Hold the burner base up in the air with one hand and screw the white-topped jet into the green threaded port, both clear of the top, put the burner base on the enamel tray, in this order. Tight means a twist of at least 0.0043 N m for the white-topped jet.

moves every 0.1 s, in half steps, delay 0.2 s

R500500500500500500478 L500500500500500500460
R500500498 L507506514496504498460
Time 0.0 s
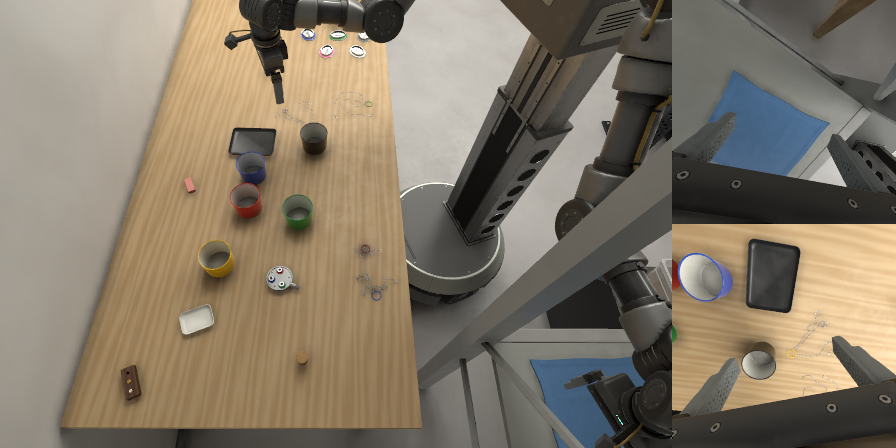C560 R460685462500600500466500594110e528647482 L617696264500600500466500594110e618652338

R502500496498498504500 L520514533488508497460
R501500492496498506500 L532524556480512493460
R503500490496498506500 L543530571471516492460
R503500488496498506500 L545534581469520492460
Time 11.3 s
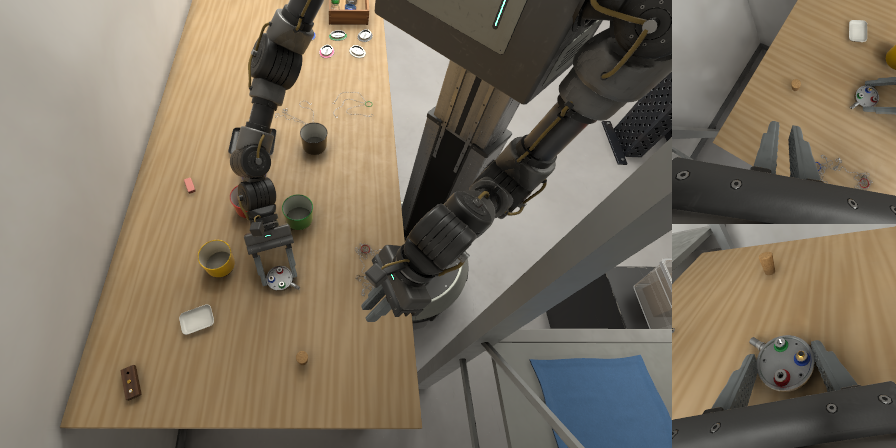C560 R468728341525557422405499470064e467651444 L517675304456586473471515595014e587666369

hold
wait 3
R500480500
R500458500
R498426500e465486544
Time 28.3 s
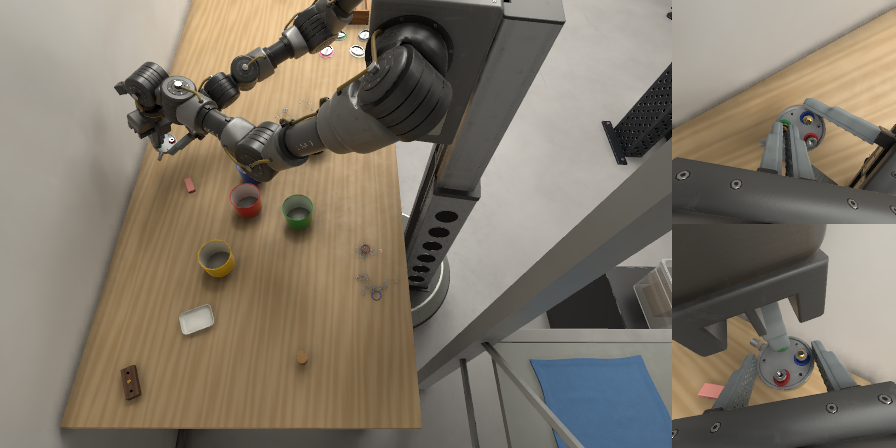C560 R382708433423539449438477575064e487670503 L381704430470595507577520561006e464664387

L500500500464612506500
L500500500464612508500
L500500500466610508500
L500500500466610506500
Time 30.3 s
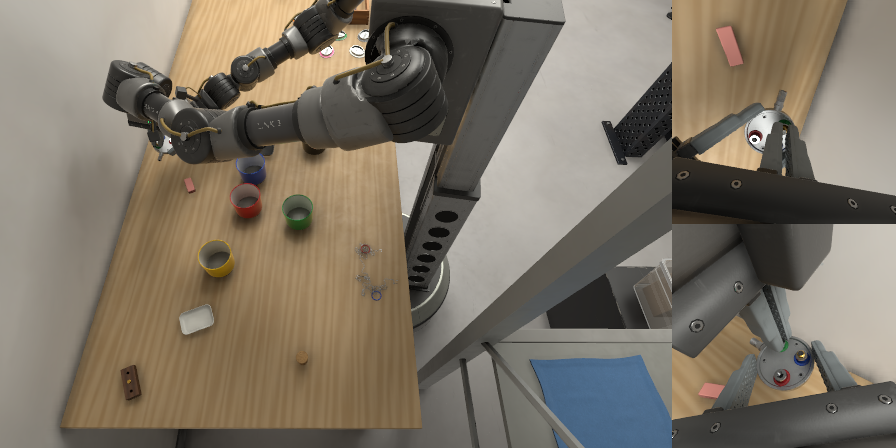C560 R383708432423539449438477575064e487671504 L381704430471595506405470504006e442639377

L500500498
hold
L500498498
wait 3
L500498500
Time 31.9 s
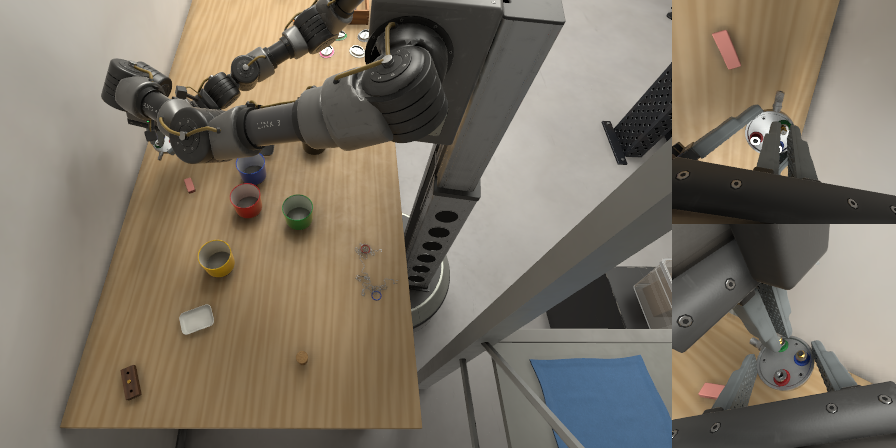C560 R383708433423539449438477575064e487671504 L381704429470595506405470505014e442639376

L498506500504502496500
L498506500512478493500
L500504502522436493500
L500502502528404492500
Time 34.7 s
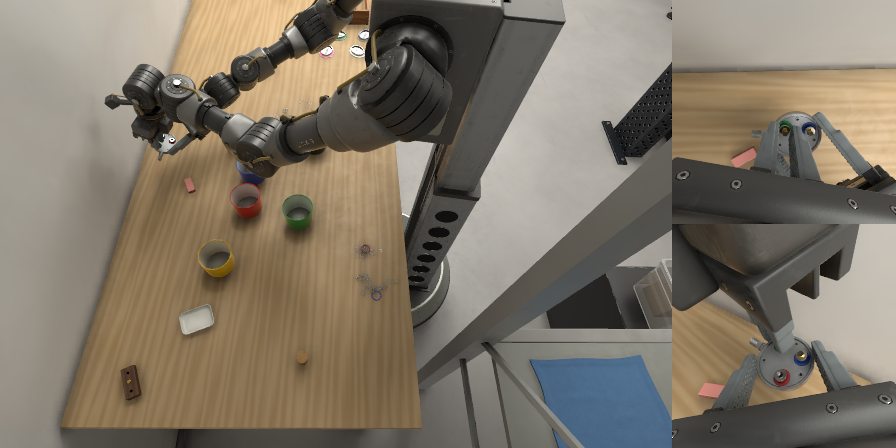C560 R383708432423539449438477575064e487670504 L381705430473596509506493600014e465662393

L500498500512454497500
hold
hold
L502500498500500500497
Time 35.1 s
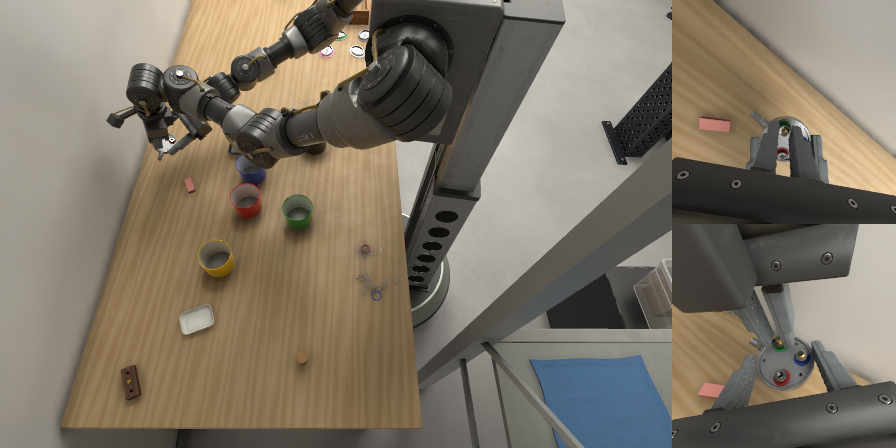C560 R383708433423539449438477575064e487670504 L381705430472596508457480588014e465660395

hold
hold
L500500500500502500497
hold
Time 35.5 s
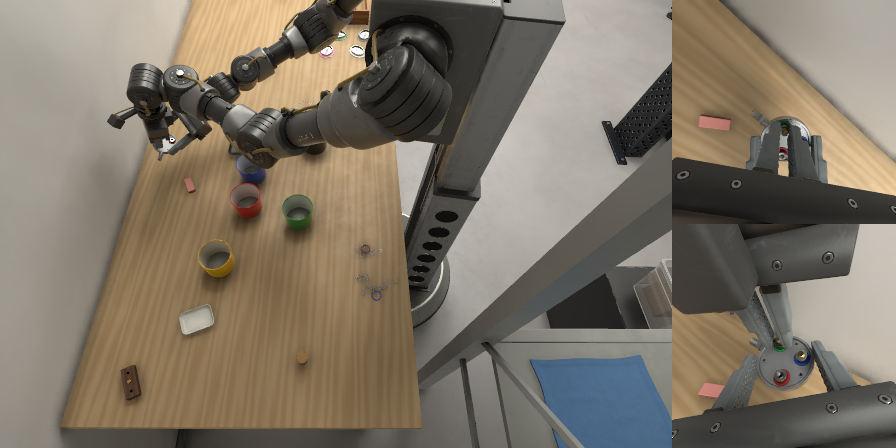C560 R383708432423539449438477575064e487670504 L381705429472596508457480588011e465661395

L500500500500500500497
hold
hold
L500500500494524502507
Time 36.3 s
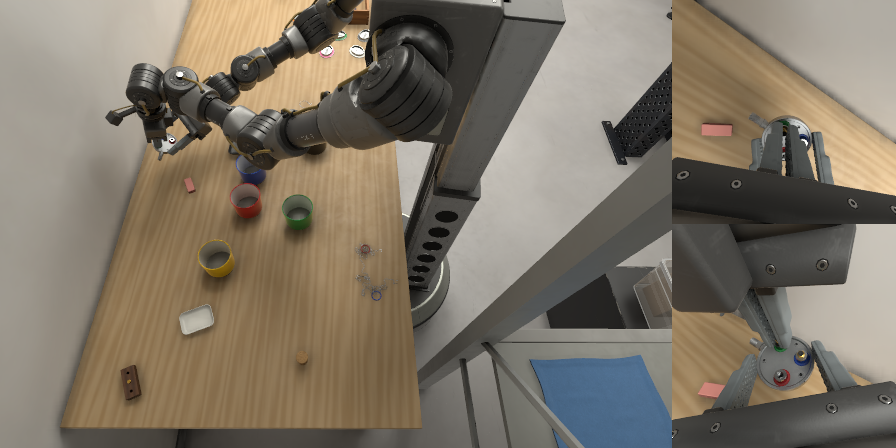C560 R383708433423539449438477575064e487670504 L381705430473596509484486598006e465662393

L502500500469612510507
L502500500467612510500
L502500498467612510500
L500500498469612510500
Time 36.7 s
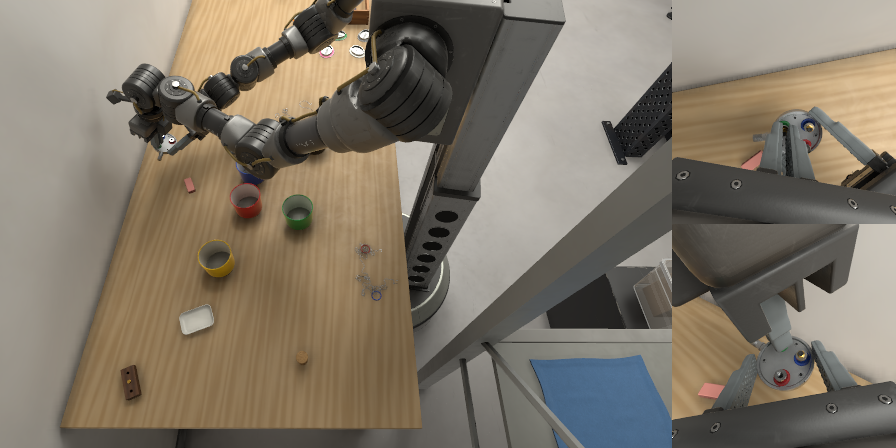C560 R382708432423539449438477575064e487670503 L381705430473596509557509582006e464663388

R500498500500500500500 L500500498469614510500
L500500498467614510500
L500500498467612510500e485490489
L500500500469612510500
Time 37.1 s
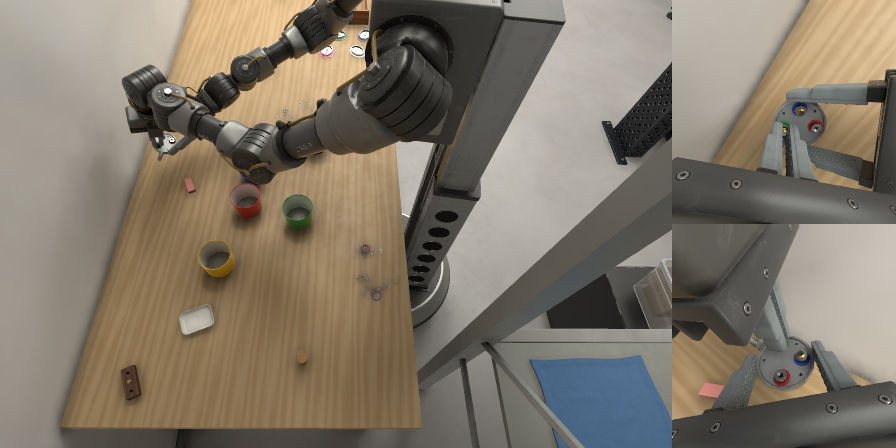C560 R382708432423539449438477575064e487670503 L381705430473596509595526516006e462662385

L500500500469612510500
L500500498469612510500
L500500498467612510500
L500500498469612510500
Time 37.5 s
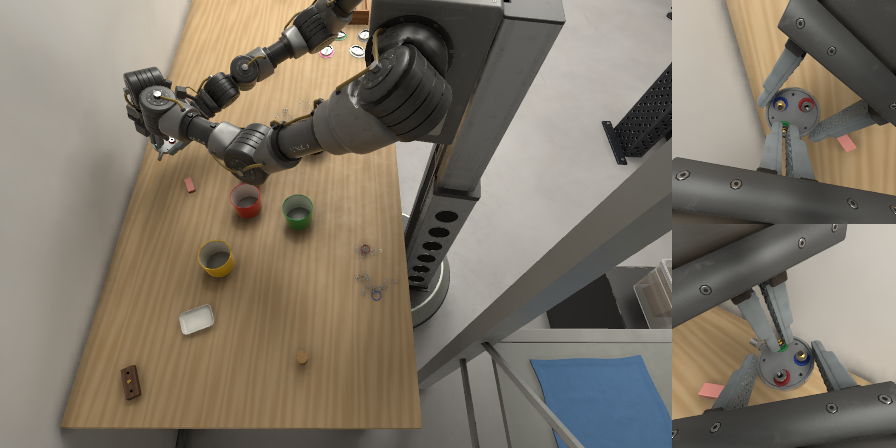C560 R382708432423539449438477575064e487670503 L381705430473596509569526432006e458659383

L500500500469612510500
L500500500469612510500
L500500500467612510500e467460488
L500500498467610510500
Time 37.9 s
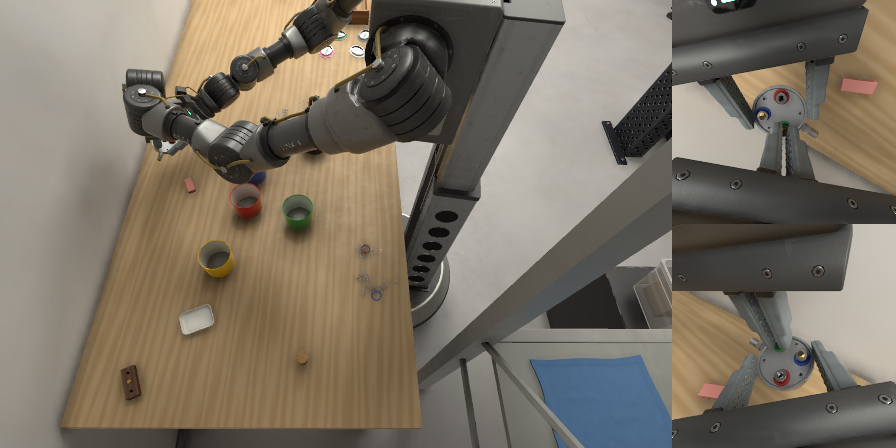C560 R382708432423539449438477575064e487670503 L381705430472596509499509400006e451652380

L500500498469610510500
L500500498468612508500
L500498500468612508500e478464495
L500498500469612510500
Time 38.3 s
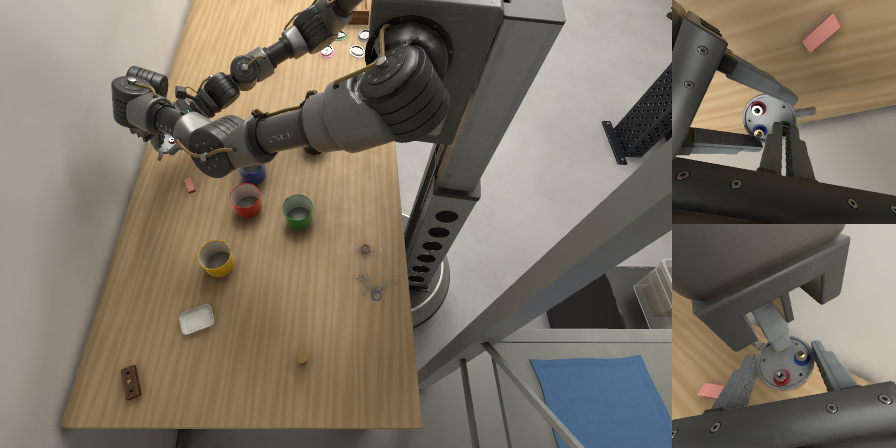C560 R382708432423539449438477575064e487670503 L381705430472596509437489423006e445644377

L500500500469612510500
L500500500474590508500
L500500500486548505500
hold
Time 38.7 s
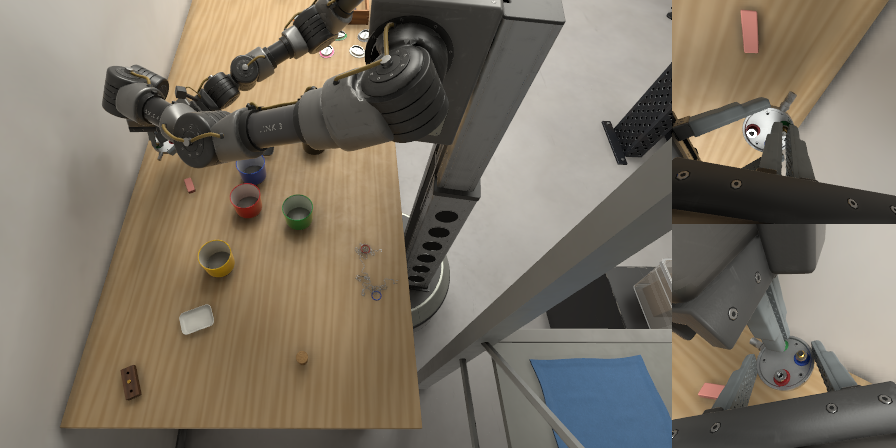C560 R382708432423539449438477575064e487670504 L381705430473596509404473491006e442638377

hold
hold
L500500500500500500510
L500500500500500500507
hold
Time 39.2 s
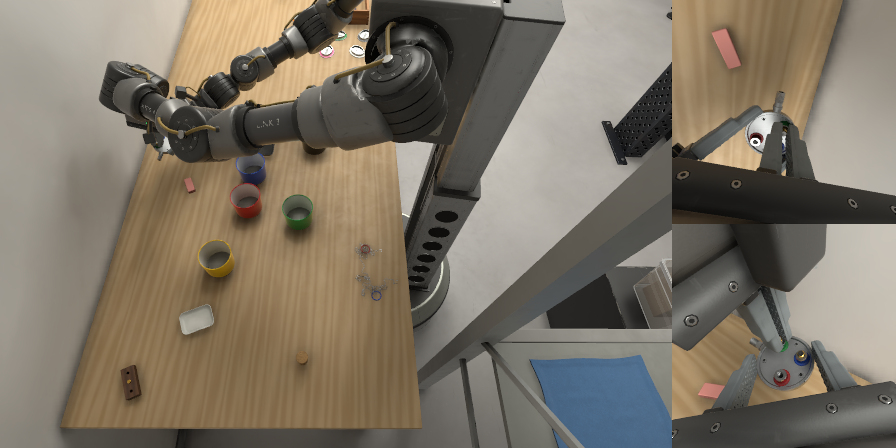C560 R382708432423539449438477575064e487670504 L381705430473596509404472505006e441638377

hold
hold
L502500500502500502500
L502500500508478499500
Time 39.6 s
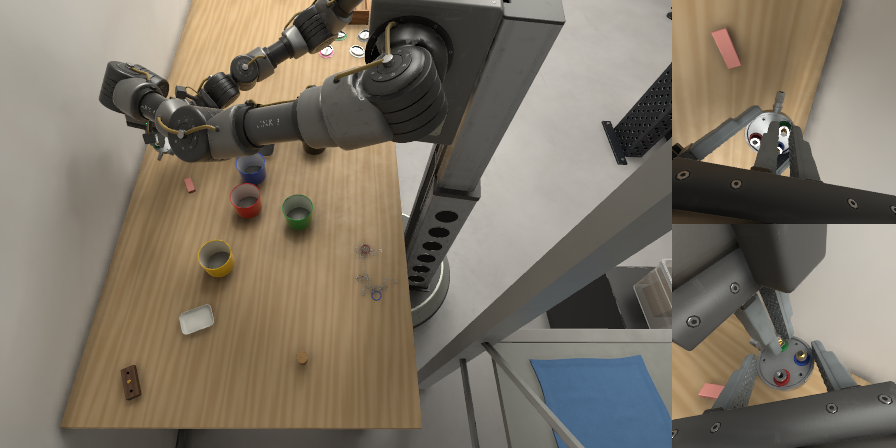C560 R382708432423539449438477575064e487670504 L381705430473596509404472505013e441638377

L500500498520436495500
L500498500529404490500e518530503
L500498500531392490500
L502500500531390490500
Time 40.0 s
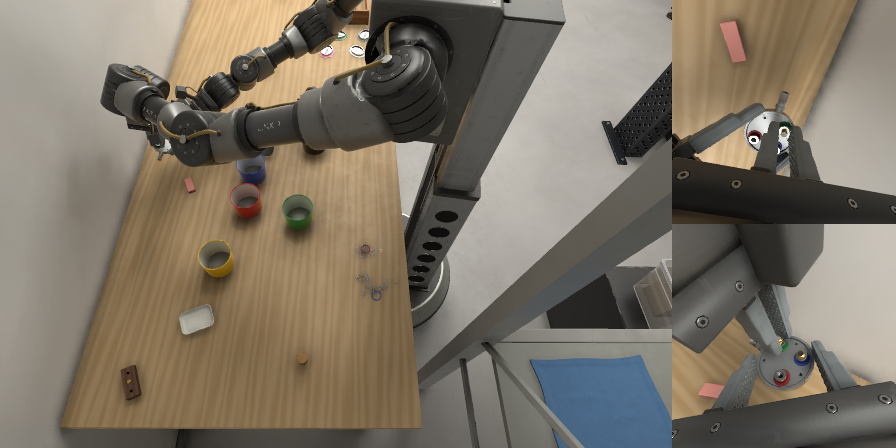C560 R382708432423539449438477575064e487670504 L381705430472595510409477466013e443641376

L500500500531390490500
L500502500533390490500e529542512
R500500500 L500500500533388490500
L502502500531390490500
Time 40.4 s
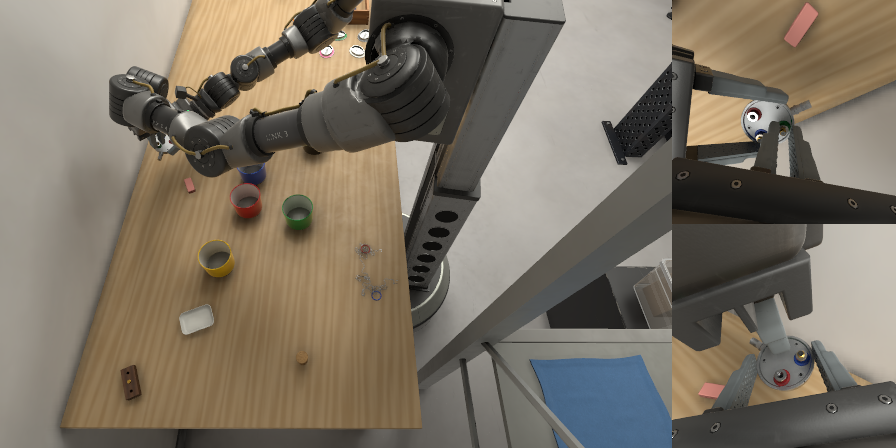C560 R383708432423539449438477575064e487670503 L381705430472595510450494414013e448648378

L500498500531390490500
L500500500531390490500
L502500500531388490500
L502500500531388490500
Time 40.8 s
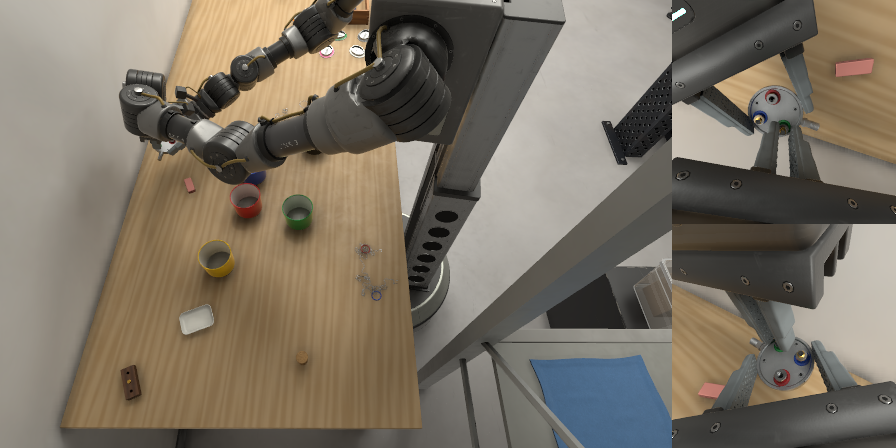C560 R382708432423539449438477575064e487670503 L381705430472595510524517404013e454656381

L500500502533390490500
L500500500533390490500
L500500500531390490500
L500498500531390490500
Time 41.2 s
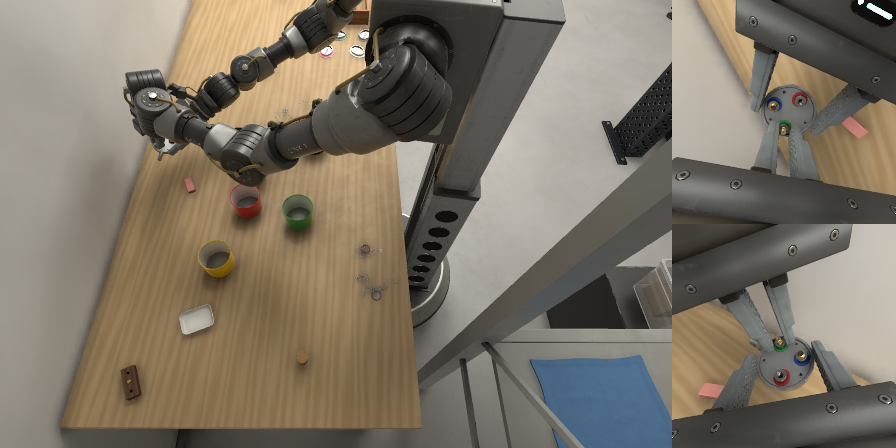C560 R382708432423539449438477575064e487670503 L381705429472595510584529454013e460661384

L500500500531390490500
L500500500531390490500
L502500500531390488500
L502500500531390490500
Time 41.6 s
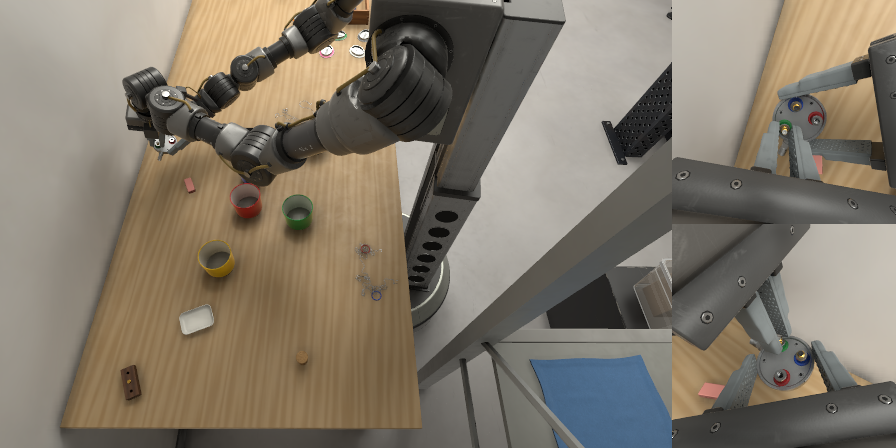C560 R382708432423539449438477575064e487670503 L381705429472595510592524532013e464664386

L500500500531390490500
L500498500531390490500
L500498500533390490500
L500500500533388490500
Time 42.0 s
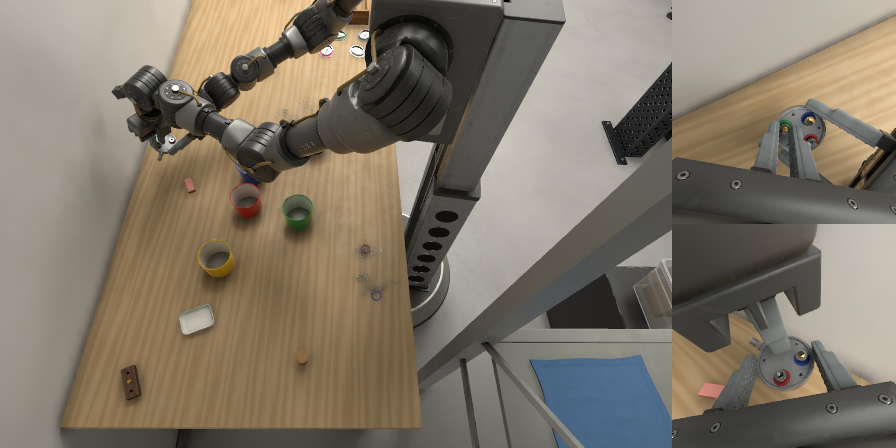C560 R382708432423539449438477575064e487670503 L381705429472595510544504590013e465664390

L500500500531390488500e498482534
L500498500523412491500
L502500500512454495500
L500500500
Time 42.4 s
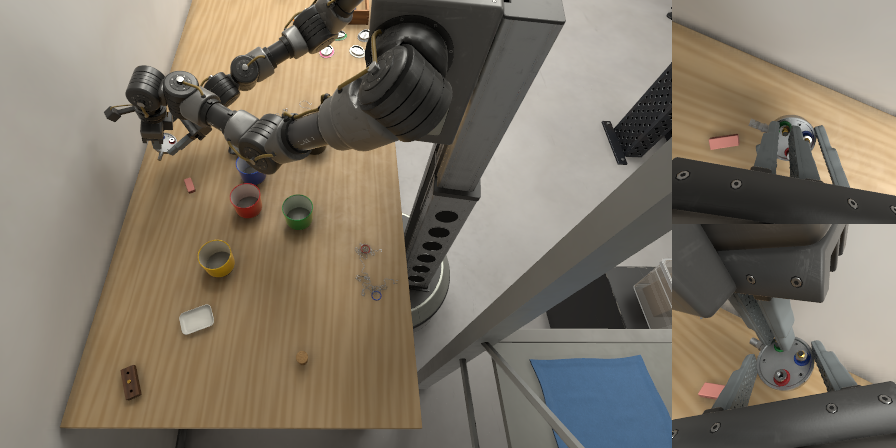C560 R383708432423539449438477575064e487670503 L381705429472595510469481593013e465661396

hold
L500498498500502500497
hold
L500500500
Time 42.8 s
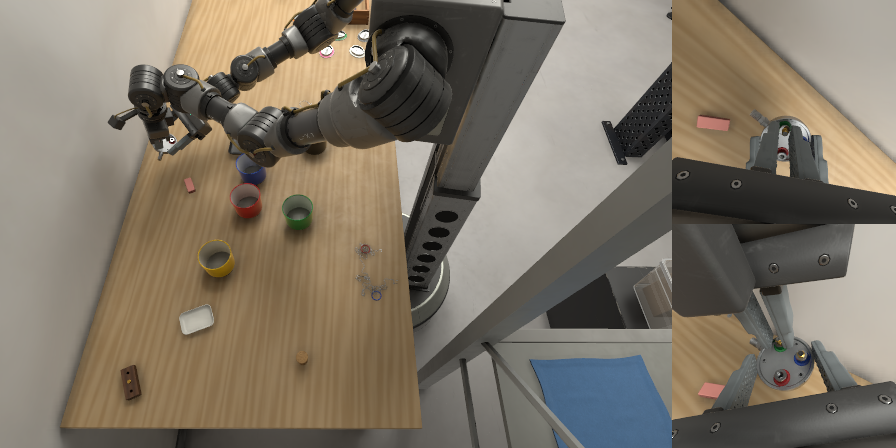C560 R382708432423539449438477575064e487670504 L381705430472595510458479588013e465661396

L500500500500500500497
hold
hold
L500500500492522502500
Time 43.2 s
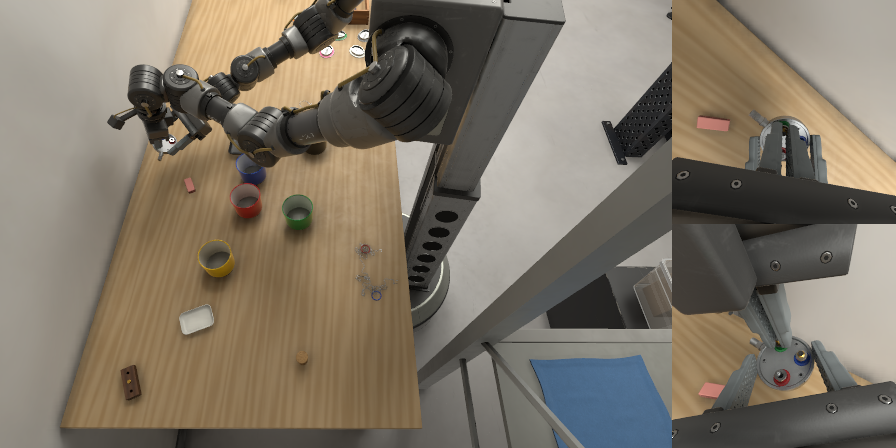C560 R383708432423539449438477575064e487670503 L381705430472595510458479588007e465661396

L500500500480564507500
L500500500471596510500
L502500498469610510500
L502500498467612510500
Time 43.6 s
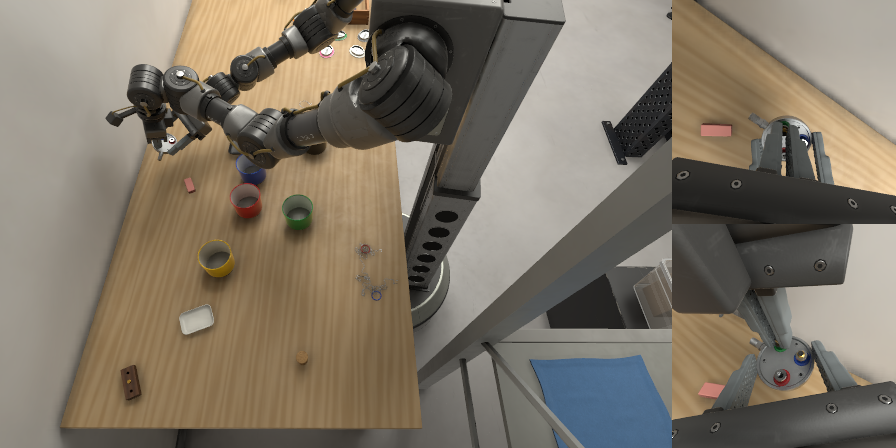C560 R382708432424539449438477575064e487670503 L381705430472595509484486598007e465662393

L502500498467612512500
L500500500467612512500
L502500500467612510500
L500500498467612510500
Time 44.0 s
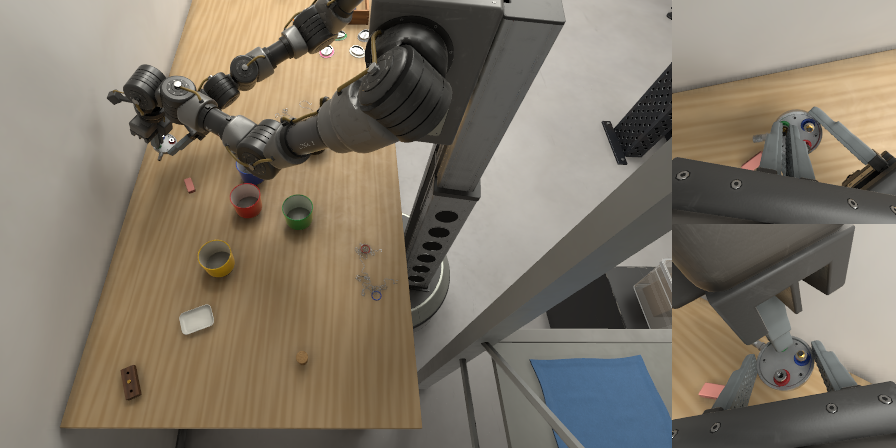C560 R382708432424539449438477575064e487670503 L381705430471595509557509582007e465664389

L500500498467612510500
L500500498467612512500
L500500498467612512500
L500500498469612510500
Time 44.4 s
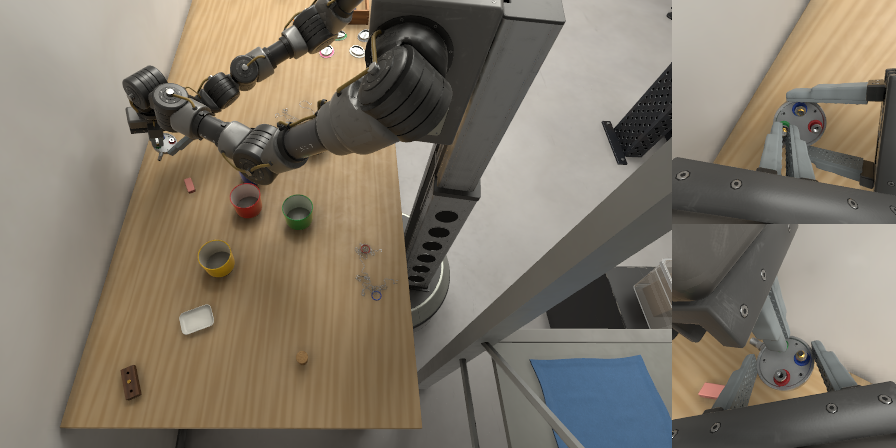C560 R382708432424539449438477575064e487670503 L381705430472596509595527515007e462663385

L500500498467612510500
L500500498467612512500
L500500500467610512500
L500500500467612510500
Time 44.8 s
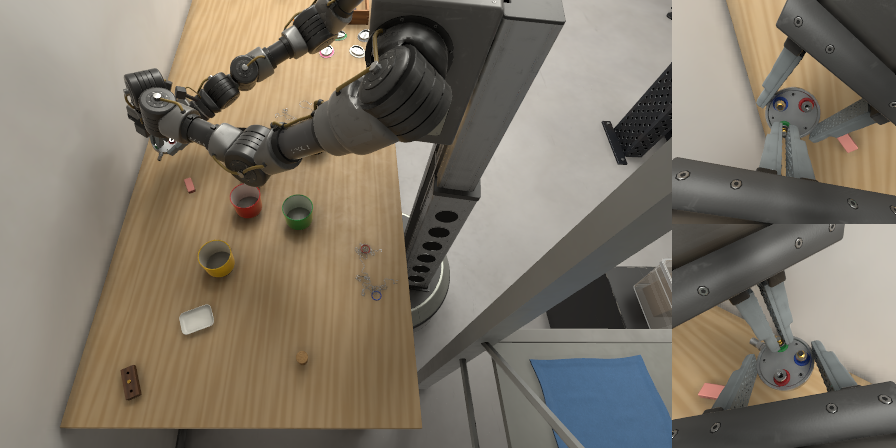C560 R382708432423539449438477575064e487670503 L381705430472595510568527432007e458660382

L500498498467612510500e469466486
L500498498467612510500
L500500498467612512500
L500500498467610512500
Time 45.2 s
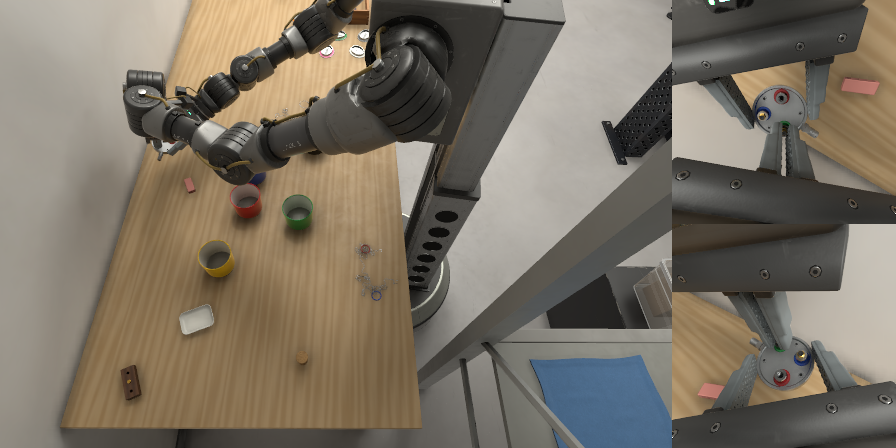C560 R382708432423539449438477575064e487670503 L381705430472595510498510400007e452653379

L500500498467612510500
L500498500467610510500
L500498500467612510500e479468491
L500498500469610510500
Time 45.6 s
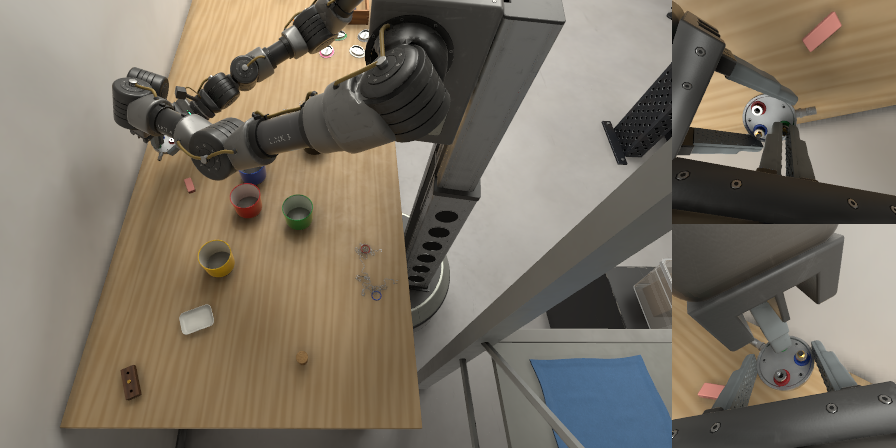C560 R382708432423539449438477575064e487670503 L381705430472595510437489423007e445645377

L500500498467612510500
L500500498475588510500
L500500498486548505500
hold
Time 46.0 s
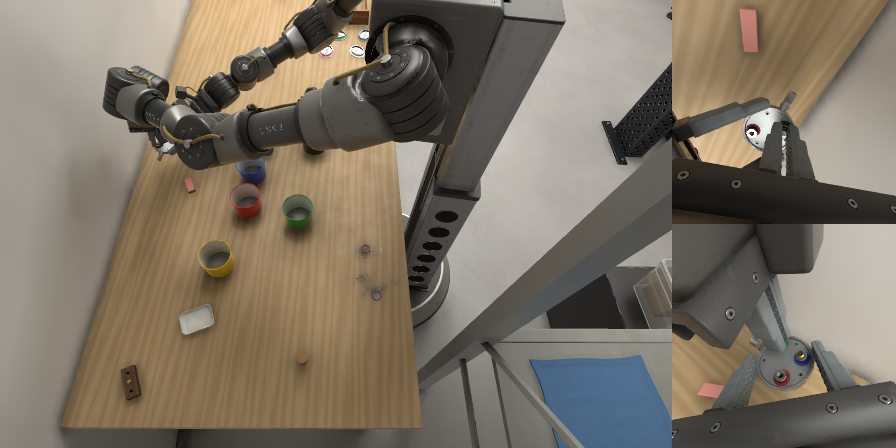C560 R382708432423539449438477575064e487670503 L381705430472596510404473491007e442639376

hold
hold
L500500500500500500507
hold
hold
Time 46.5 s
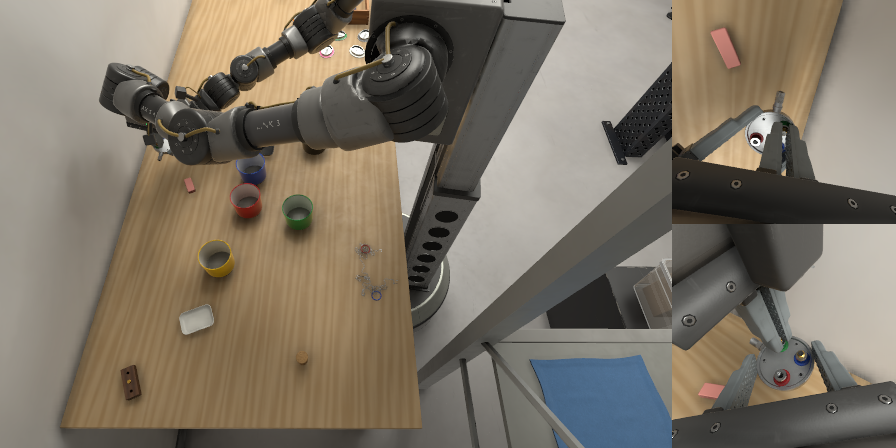C560 R382708432423539449438477575064e487670503 L381705430472596510404472505007e442638375

hold
hold
L502498500498498502500
L502498500504476500500
L500500500518436495500
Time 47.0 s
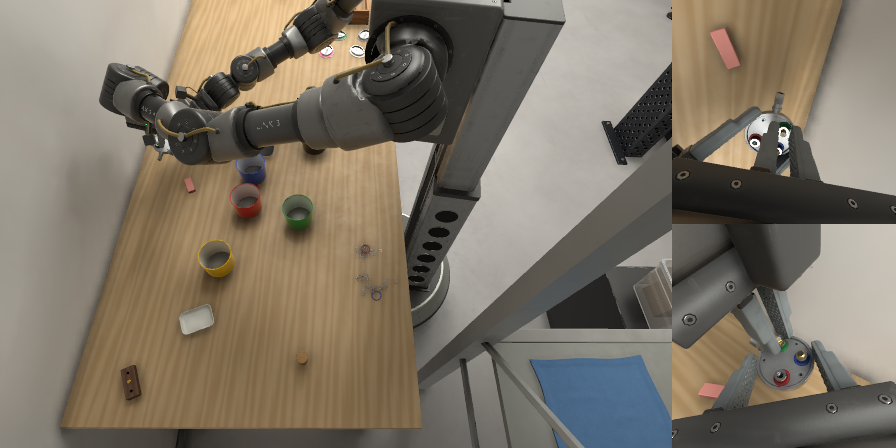C560 R382708432423539449438477575064e487670504 L381705429472595509404471504014e442638375

L500500500530404492500e516530503
L500500500533392490500
L500500498533390490500
L500500500533388490500e527540510
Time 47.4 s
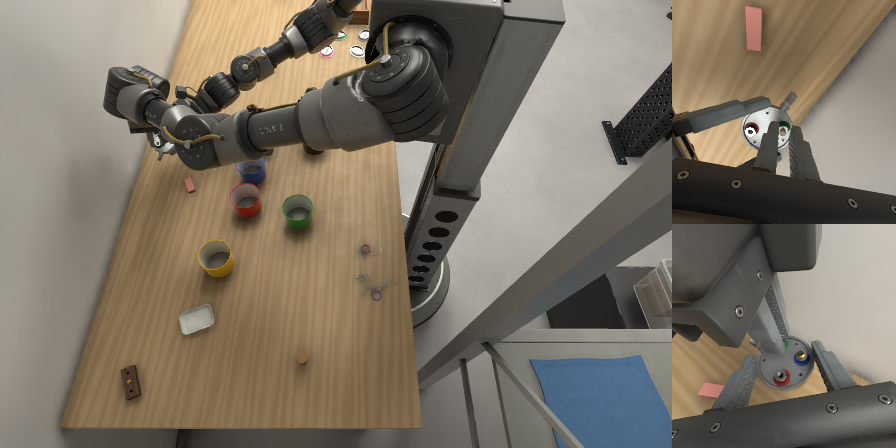C560 R382708432423539449438477575064e487670503 L381705429471595509422482440014e444643376

L502500500533388490500
L502500500531390490500
L500500500531390490500
L500500500531390490500
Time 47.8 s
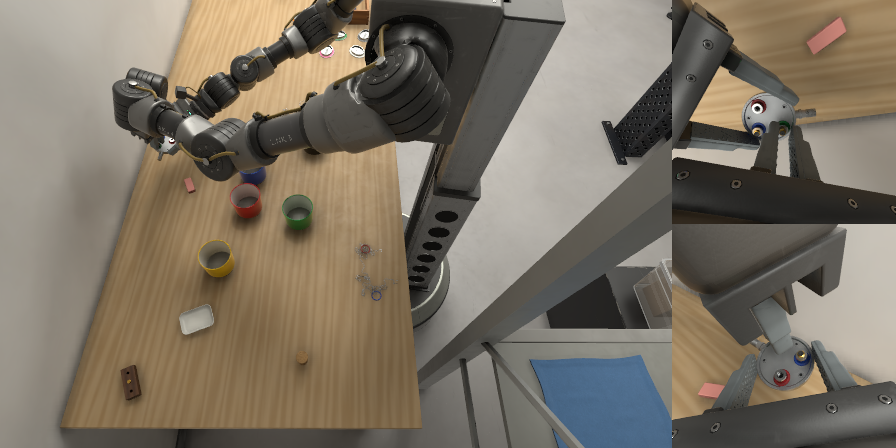C560 R382708432423539449438477575064e487670503 L381705429472595509477503403014e449651378

L500500500533388490500e539542516
L500500502532390492500
L502500500532390492500
L502498500532390492500
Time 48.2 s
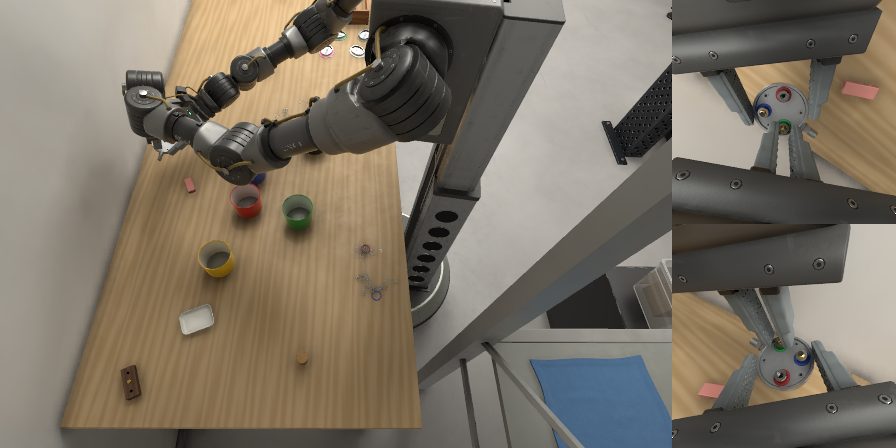C560 R382708432423539449438477575064e487670503 L381705429472596509551523417014e456658382

L500500500533390490500
L500500500533390490500
L500500500531390490500
L500500500531390490500
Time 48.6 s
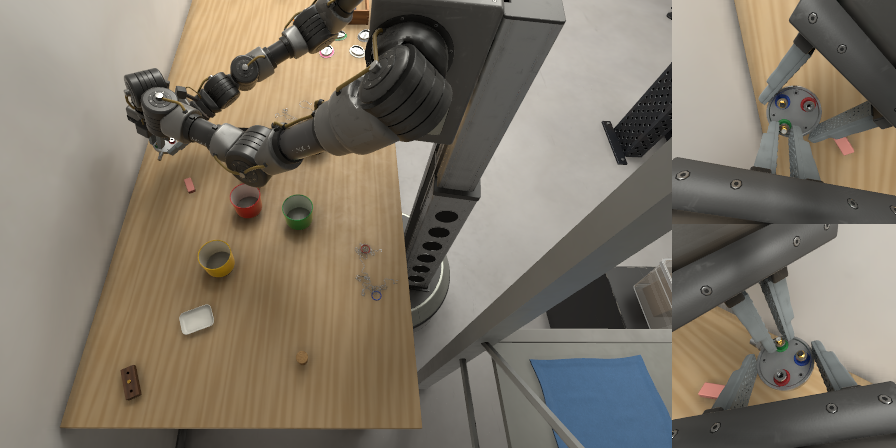C560 R382708432423539449438477575064e487670503 L381705429472595509595529493014e461662384

L500500502532390492500
L500500500532390492500
L500500500531392490500
L500498500533390490500
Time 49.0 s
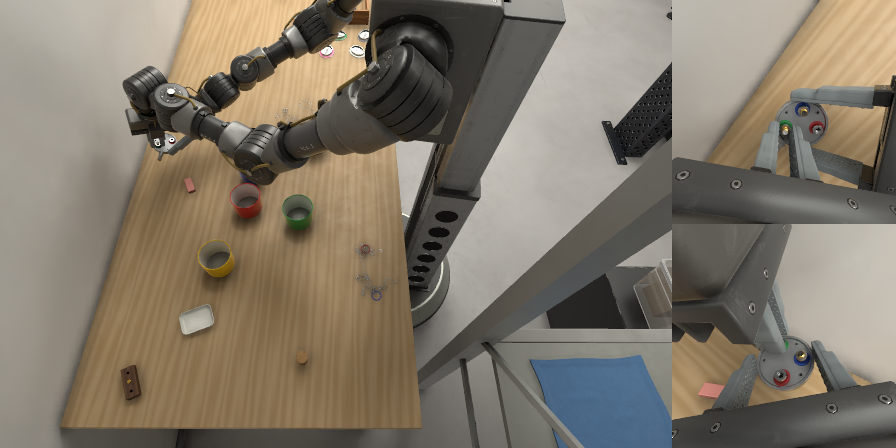C560 R382708432423539449438477575064e487670503 L381705429471595509579518558014e464664387

L500498500533388490500
L502500500533388490500
L500500500531390490500
L500500500531390490500
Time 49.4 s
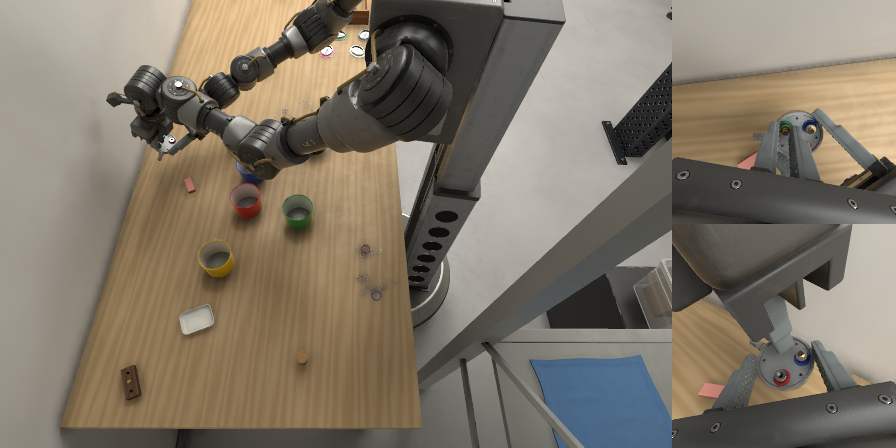C560 R382708432423539449438477575064e487670503 L381705429471595509506492599014e466663391

L500498500526414492500
L502500500514454495500
hold
hold
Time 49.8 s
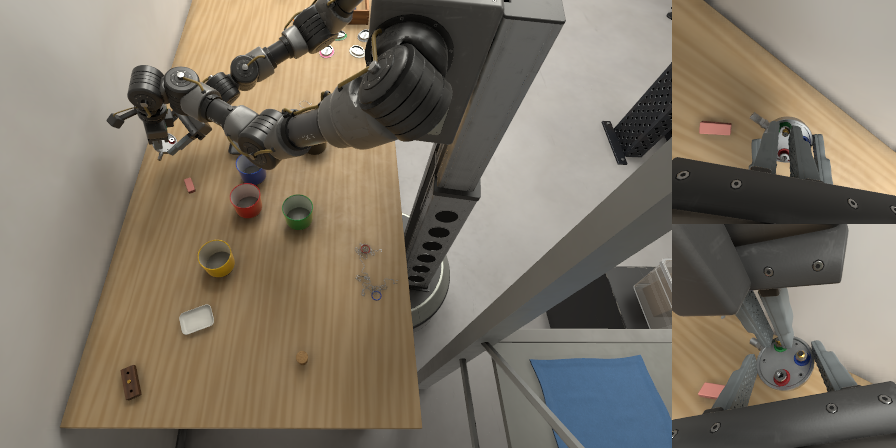C560 R382708432423539449438477575064e487670503 L381705429471595510459479589014e466661395

L500500498498500500497
hold
hold
L500498500500500500497
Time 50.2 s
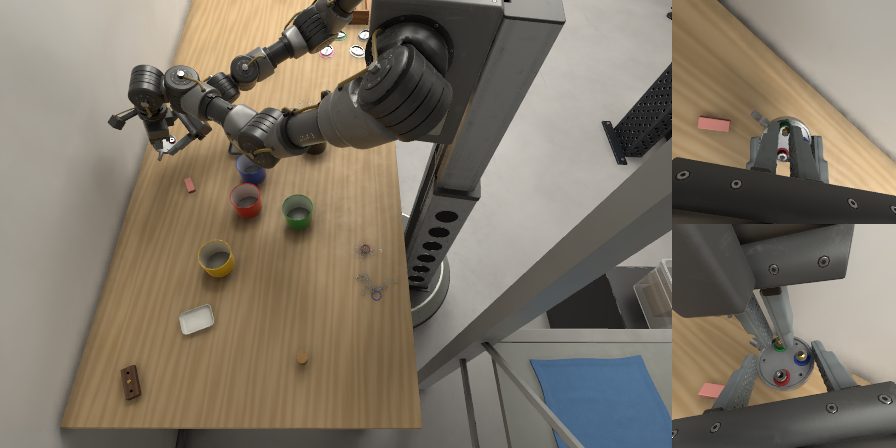C560 R382708432423539449438477575064e487670503 L381705429471595509458479588011e465661395

hold
L500500500500500500497
L500500500494524502500
L500500500480564507500
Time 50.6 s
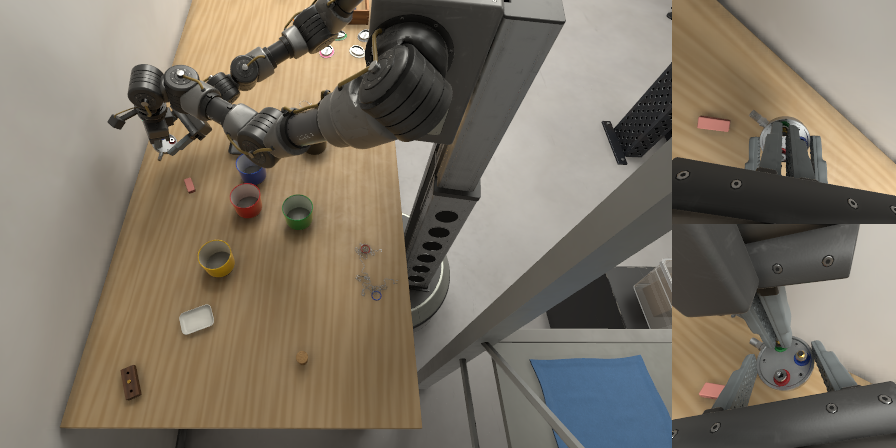C560 R383708432424539449438477575064e487670503 L381705429471595509458479588006e465661396

L502500498471596510507
L502500498467610510500
L502500498467612510500
L502500498467612510500
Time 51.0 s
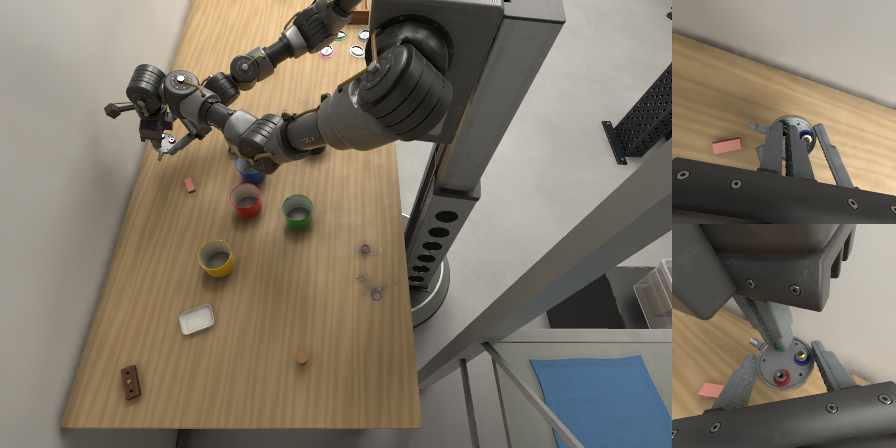C560 R382708432424539449438477575064e487670503 L381705430471595509522497598006e465663391

L502500498467612510500
L500500498465612510507
L500500498465612510500
L500500498467612510500
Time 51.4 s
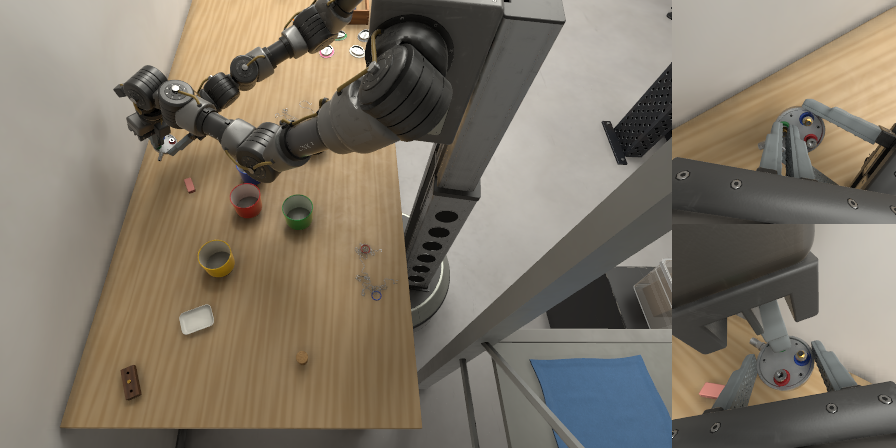C560 R383708432424539449438477575064e487670503 L381705430471595509577517561006e464664387

L500500498467612510500
L500500498467612512500
L500500498467612512500e483490487
L500500496465612510500
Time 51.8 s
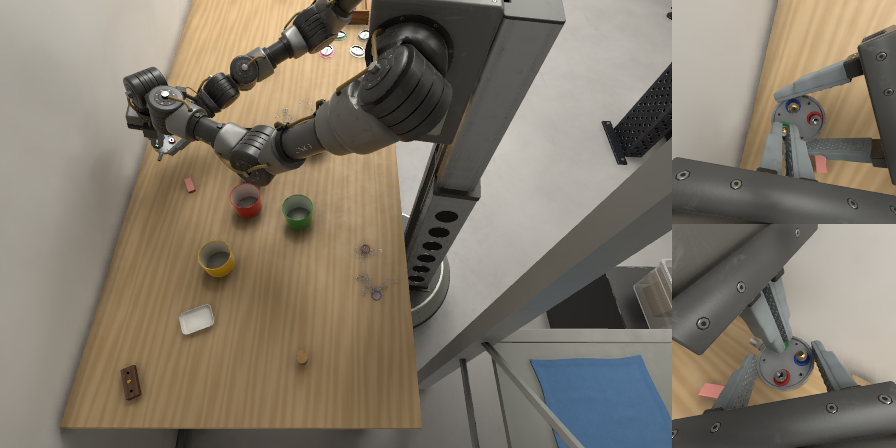C560 R382708432423539449438477575064e487670503 L381705430471595509594530486006e461662384

L500500496465612510500
L500498498467612510500
L500500498467612510500
L500500498467612512500
